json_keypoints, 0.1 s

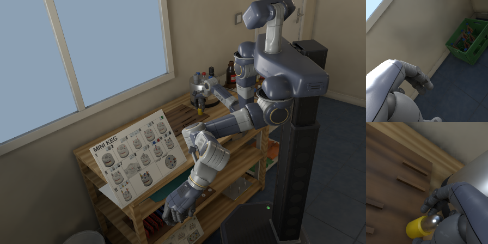R 300 -543 49, 0 0 -100, 48 -88 0, 40, tips 15 19 124, 24 74 126, 6 74 126, -10 40 66, -21 39 60. L 445 502 257, 0 0 -100, -95 -33 0, 45, tips 15 -17 124, 24 -76 126, 7 -77 125, -10 -40 66, -21 -40 60. Base. Camera 406 1125 979, 1 -85 -52, -100 4 -8
{"right": {"points": [300.1, -543.0, 169.1, 285.5, -516.4, 49.2, 314.1, -568.9, 49.0], "thumb": [14.8, 19.3, 124.4], "index": [23.9, 74.0, 125.5], "middle": [6.4, 74.2, 125.6], "ring": [-10.0, 40.5, 65.8], "little": [-21.1, 38.8, 59.6]}, "left": {"points": [444.8, 502.0, 377.4, 414.1, 491.4, 257.5, 475.2, 512.4, 257.3], "thumb": [15.0, -16.8, 124.1], "index": [23.8, -76.2, 125.5], "middle": [6.6, -76.6, 125.4], "ring": [-9.9, -40.4, 66.1], "little": [-21.0, -39.5, 59.6]}, "base": [0.0, 0.0, 0.000]}

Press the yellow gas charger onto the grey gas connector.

{"right": {"points": [300.1, -542.8, 169.3, 287.0, -519.2, 49.3, 312.6, -566.1, 49.2], "thumb": [14.8, 23.3, 124.4], "index": [23.9, 68.0, 125.5], "middle": [6.4, 68.2, 125.6], "ring": [-10.0, 40.4, 65.0], "little": [-21.2, 39.2, 59.4]}, "left": {"points": [444.9, 501.8, 377.4, 414.3, 491.2, 257.5, 475.2, 512.2, 257.4], "thumb": [15.1, -16.8, 124.1], "index": [23.8, -75.9, 125.5], "ring": [-10.0, -40.5, 65.3], "little": [-20.7, -39.5, 59.7]}, "base": [0.0, 0.1, 0.000]}
